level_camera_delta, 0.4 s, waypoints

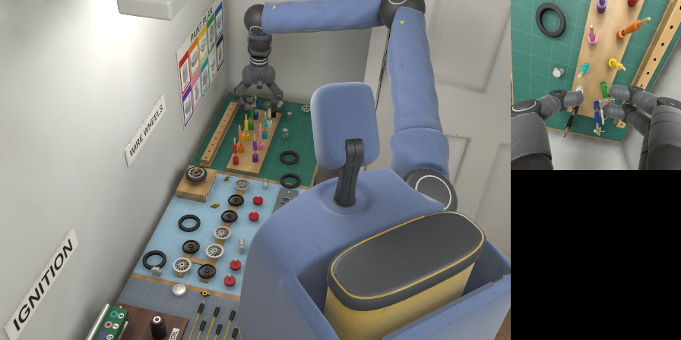R 17 1143 1623, -1 100 1, -100 -1 3, 35, tips 0 -31 159, 15 29 160, -15 24 154. Base. Camera 1249, 1 66 75, 100 -1 0

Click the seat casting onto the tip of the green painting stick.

R505493500498500498507t500500499i500500500m500516514 B500500500
